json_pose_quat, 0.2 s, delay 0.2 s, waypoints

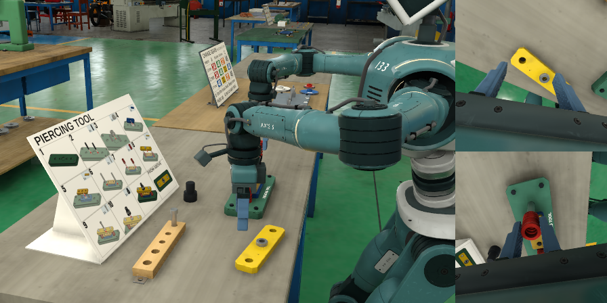R 418 -73 132, 0 0 -100, -100 -1 0, 27. L 379 323 112, -1 1 -100, 26 -97 -1, 74. Base. Camera 205 1199 574, 22 -92 -34, -97 -24 3
{"right": {"position": [0.418, -0.073, 0.132], "rotation": [0.001, 0.709, -0.705, -0.001], "gripper": 0.027}, "left": {"position": [0.379, 0.323, 0.112], "rotation": [0.007, -0.991, -0.131, 0.003], "gripper": 0.074}, "base": [0.000, 0.000, 0.000]}

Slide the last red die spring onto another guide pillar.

{"right": {"position": [0.418, -0.073, 0.124], "rotation": [0.005, 0.709, -0.705, -0.003], "gripper": 0.001}, "left": {"position": [0.379, 0.323, 0.113], "rotation": [0.006, -0.991, -0.131, 0.004]}}
